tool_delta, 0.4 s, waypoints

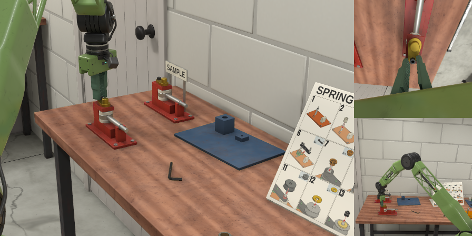R -226 573 1625, 0 100 0, -59 0 -80, 17. Base. Camera 666, 0 36 93, 100 0 0

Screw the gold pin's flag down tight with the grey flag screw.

R501499500500500423500 B500500500
